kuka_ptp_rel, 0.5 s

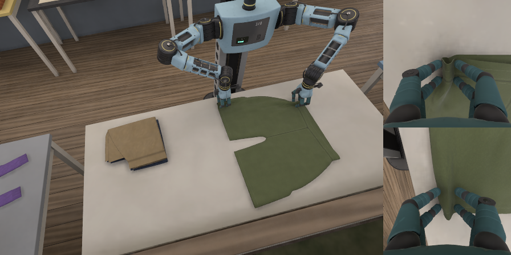R joints 106 61 -122 132 84 -72 69, 352 -205 16, 0 0 -100, 100 1 0, 24, tips 19 -19 131, 19 21 131, -19 21 130, -19 -19 131. L joints 108 47 -124 107 -84 67 56, 456 205 17, 0 0 -100, 100 1 0, 21, tips 19 21 131, 19 -17 131, -19 -18 132, -19 20 131. Torso joints 617. Base. Camera 1107 -498 1041, -53 7 -85, 22 97 -6

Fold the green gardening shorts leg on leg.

R: PTP_REL {A1 -0.26, A2 -0.56, A3 0.34, A4 -1.22, A5 0.45, A6 0.09, A7 -0.72}
R: GRIP(9.2)
R: SET_thumb({thumb_x 0.0, thumb_y 6.9, thumb_z 0.5})
R: SET_index({index_x 0.0, index_y -6.0, index_z -0.1})
R: SET_middle({middle_x 0.0, middle_y -5.6, middle_z 0.3})
R: SET_ring({ring_x 0.0, ring_y 5.5, ring_z 0.2})
L: PTP_REL {A1 -0.53, A2 -0.73, A3 0.29, A4 -1.58, A5 0.40, A6 -0.02, A7 -0.84}
L: GRIP(6.8)
L: SET_thumb({thumb_x 0.0, thumb_y -4.6, thumb_z -0.2})
L: SET_index({index_x 0.0, index_y 5.3, index_z 0.5})
L: SET_middle({middle_x 0.0, middle_y 5.2, middle_z 0.4})
L: SET_ring({ring_x 0.0, ring_y -5.9, ring_z 0.0})
